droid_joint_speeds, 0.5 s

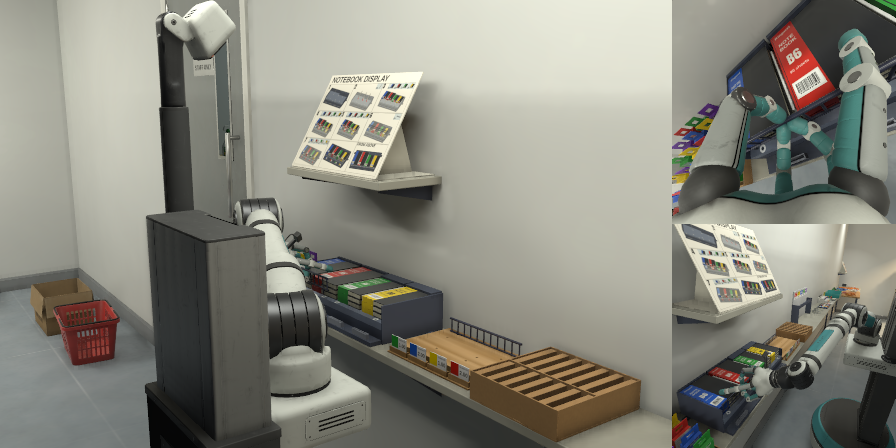R joints -71 62 51 -70 63 -74, 512 685 111, 89 1 -46, -46 3 -89, 6, tips 0 -9 132, 89 -29 146, 7 9 132, -7 10 132, -89 -29 145. Torso joints 559. Base. Camera -527 -1050 637, 54 82 -19, 83 -55 -2

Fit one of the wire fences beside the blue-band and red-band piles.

[0.00, 0.03, -0.01, -0.01, -0.01, 0.02, 1.00, 0.000, 0.000, 0.000, 0.000, 0.000, 0.000, 0.000, 0.000, 0.000, 0.000, 0.000, 0.000, 0.000, 0.000, 0.000, 0.000, 0.000, 0.000, 0.000]
